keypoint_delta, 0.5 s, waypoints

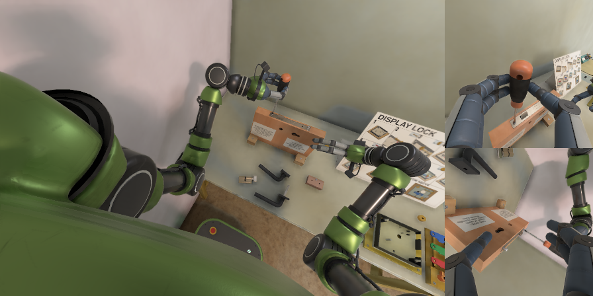R 358 593 330, -78 41 47, -56 -79 -24, 90, tips 0 -54 145, 12 53 147, -12 53 146. L 208 458 504, 85 29 43, 45 0 -89, 25, tips 0 22 144, 12 -21 146, -12 -21 146. Base. Camera 825, 0 88 48, 100 0 0

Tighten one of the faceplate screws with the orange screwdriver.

R500500500497496499503503501t500500500i500500500m500500500 L518493472464501570464501534t500471486i500524490m500524491 B500500500
